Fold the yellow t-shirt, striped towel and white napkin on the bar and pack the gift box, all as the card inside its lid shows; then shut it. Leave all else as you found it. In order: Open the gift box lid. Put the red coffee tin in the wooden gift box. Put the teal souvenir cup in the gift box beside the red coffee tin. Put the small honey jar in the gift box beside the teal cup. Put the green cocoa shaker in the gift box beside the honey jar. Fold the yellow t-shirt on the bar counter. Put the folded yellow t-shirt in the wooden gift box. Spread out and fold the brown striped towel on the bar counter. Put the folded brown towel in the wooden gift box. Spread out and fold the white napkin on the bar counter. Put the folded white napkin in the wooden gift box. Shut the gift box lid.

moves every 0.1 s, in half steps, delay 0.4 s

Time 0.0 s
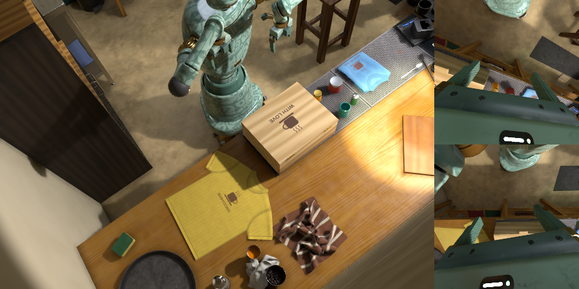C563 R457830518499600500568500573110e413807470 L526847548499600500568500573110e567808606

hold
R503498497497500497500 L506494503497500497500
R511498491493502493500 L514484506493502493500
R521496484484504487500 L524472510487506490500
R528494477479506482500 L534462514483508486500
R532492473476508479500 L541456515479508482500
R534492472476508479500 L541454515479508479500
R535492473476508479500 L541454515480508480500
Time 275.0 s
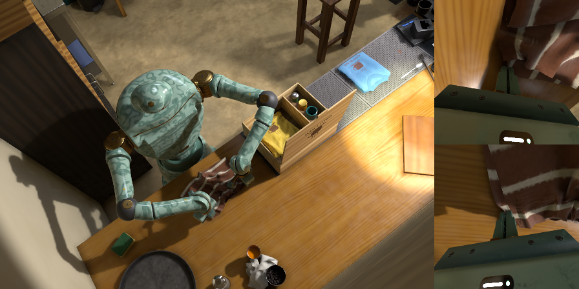C563 R429910356501600501558499582002e361832345 L472910397500600500440500580002e504829456

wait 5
R496490499500504500500 L503490500
R491472494499508501500 L506474500
R484448490497514500500 L507452499
R477432489497518500500 L507436499497500500500
R474426486499518499500 L506430497496500499500
R476424485497518497500 L507428496497500497500
R477424486496518499500 L506428497497500497500
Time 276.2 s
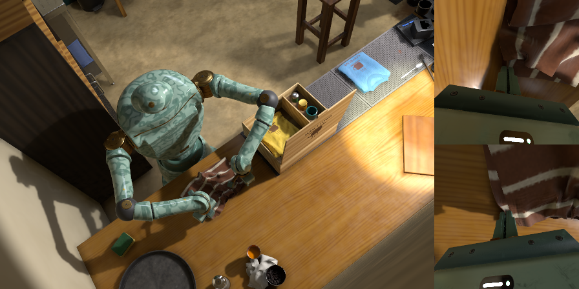C563 R429908356501600500560499580002e360831345 L473908397500600500440500580002e504828457

R477424489496518499500 L506428497496500496500
R483424492496518496500 L506428497494500494500
R489422494494516494500 L506426497494500494500
R493420496493514493500 L504426496491500494500
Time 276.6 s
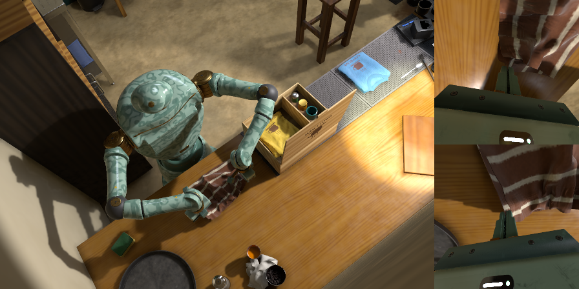C563 R424893353502600498570500572002e352822345 L475894396501600498440502580002e504820460

R496420499493512493500 L504424496491500494500
R496422499493514493500 L504424496491500494500
R496422499493514493500 L506424494491500492500
R496420499491514492500 L507426496491500492500
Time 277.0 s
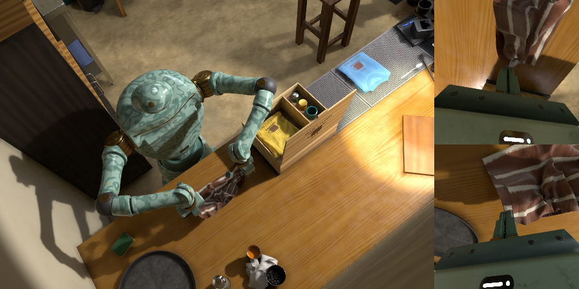C563 R421877350505600494578500562002e346814346 L476879395504600495440507579002e503812463

R497420500491512492500 L504424496490500493500
R500420497490508493500 L506422494490500493500
R503420494490504493500 L507420493489500492500
R506420491489502492500 L506420491489500492500
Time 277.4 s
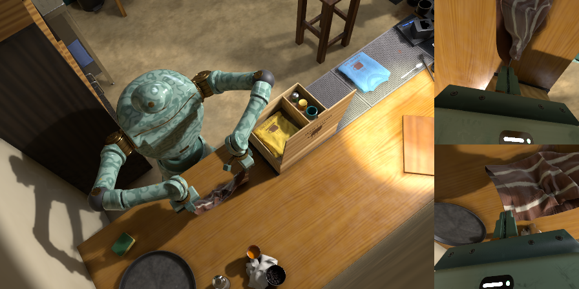C563 R420860350510599488584498554002e342806349 L477863394509599488440515579002e501804466

R506420491487502490500 L506420491487500490500
R507420493487500490500 L506420491487500490500
R507420493489500492500 L507420490487500490500
R507420493487500493500 L507418490489500492500
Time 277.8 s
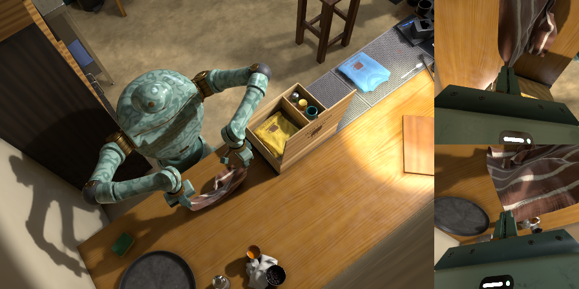C563 R420844349514597481587497549002e340798353 L479847392514597481441523578002e498797470

R507420490486500492500 L507420490489500492500
R510418487486500489500 L510420487487500490500
R511420483486500489500 L511420483486500489500
R513422482486500489500 L514420480486500489500
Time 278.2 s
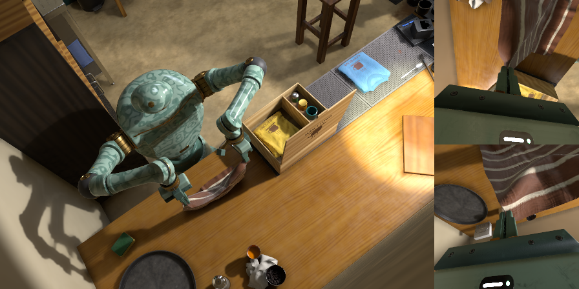C563 R422827347521594473587495549002e339791357 L480830390520594473443534575002e494790472

R514424483487500490500 L513424482486500489500
R511436486489500492500 L511438486487500490500
R508454489490500493500 L507452490490500493500
R503476494 L504474496
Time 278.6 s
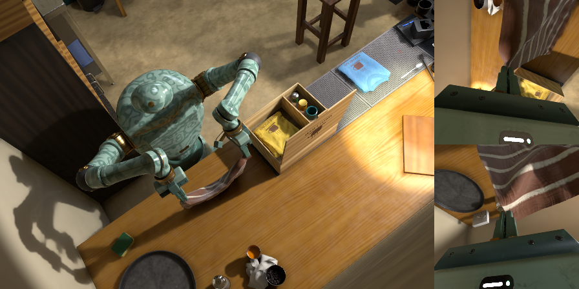C563 R424810344527589464586494550002e340785363 L482813388526590465446544572002e489784473

hold
R500498500 L500500500499500499500
hold
hold
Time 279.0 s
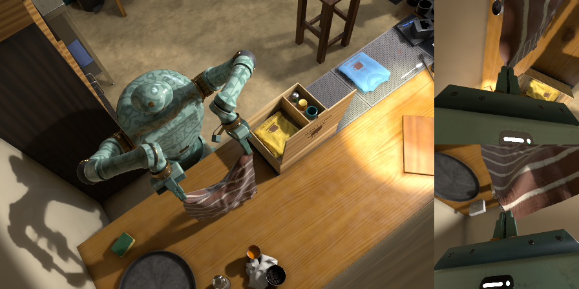C563 R426797341533584457586493551002e342781367 L485800384532585458449553568002e484780472

hold
hold
hold
hold
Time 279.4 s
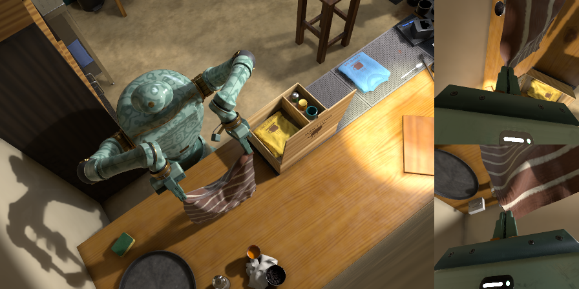C563 R427796340533584457586492551002e342781367 L485799384533584457450554567002e484780472

hold
hold
hold
hold
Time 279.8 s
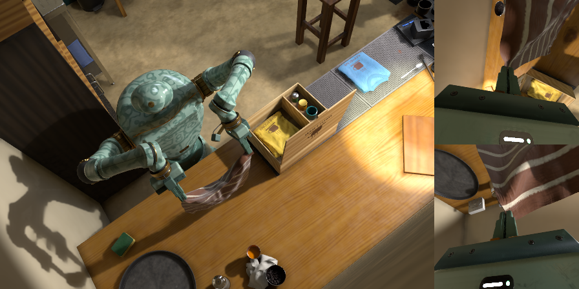C563 R427796340533584457586492551002e342781367 L485799384533584457449554567002e484780472

hold
hold
hold
hold
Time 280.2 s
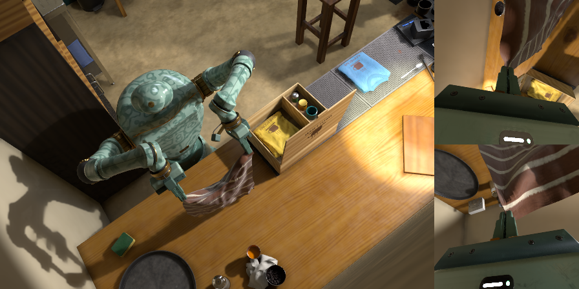C563 R427796340533584457586492551002e342781367 L485799384533584457449554567002e484780472

hold
hold
hold
hold
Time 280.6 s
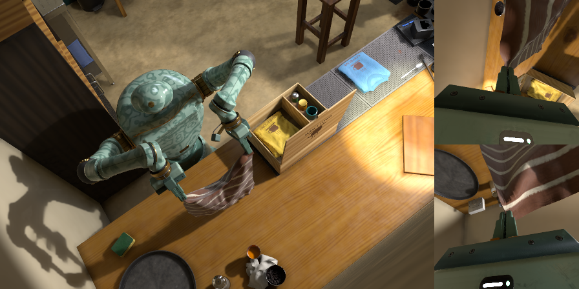C563 R427796340533584457586492551002e342781367 L485799384533584457449554567002e484780472

hold
hold
hold
hold
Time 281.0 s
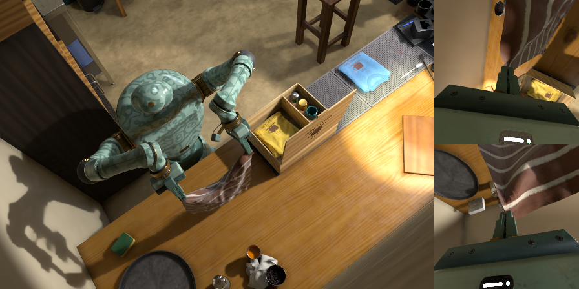C563 R427796340533584457586492551002e342781367 L485799384533584457449554567002e484780472

hold
hold
hold
hold
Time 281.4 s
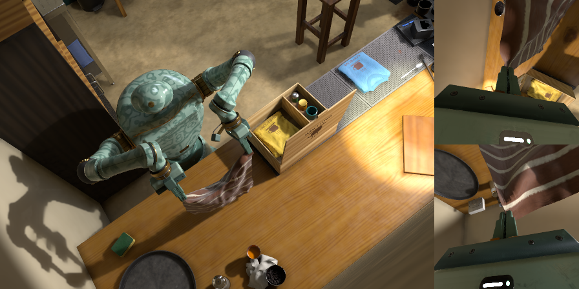C563 R427796340533584457586492551002e342781367 L485799384533584457449554567002e484780472

hold
hold
hold
hold
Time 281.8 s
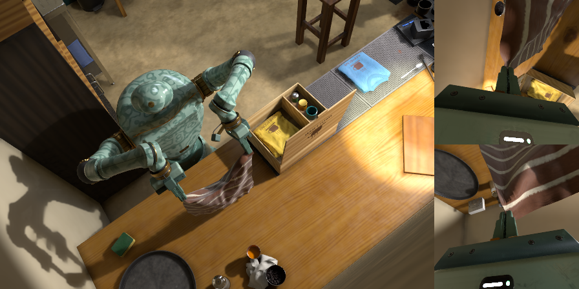C563 R427796340533584457586492551002e342781367 L485799384533584457449554567002e484780472

R506502491497502497500 L507502490496500499500
R514504477494502497500 L515506479494500497500
R522506460491502494500 L525512466491500494500
R527510453490502493500 L530516459490500493500
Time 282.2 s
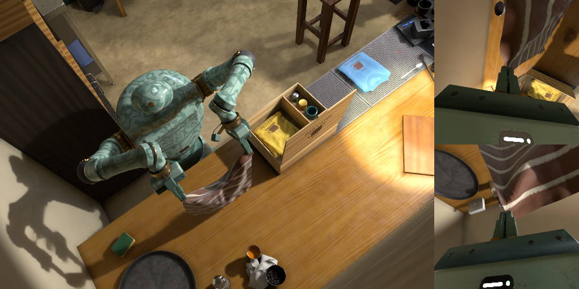C563 R427796340533584457586492551002e342781367 L485799384533584457449554567002e484780472

R520526466 L523530469
R507540487499500499500 L508542489499500499500
R489546514506500503500 L490546516504500501500
R475542534510500507500 L475542534509500506500
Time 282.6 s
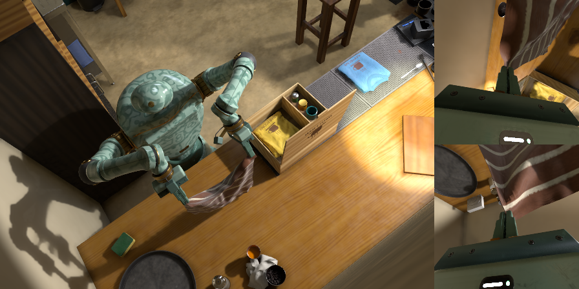C563 R429797336534582454586492550002e344782366 L488801380534582454450557565002e485782471

R468540544511500508500 L468540544511500508500
R468540544513500510500 L468540544513500510500
R469544540513500510500 L470544541513500510500
R470546538511500508500 L472544540511500508500
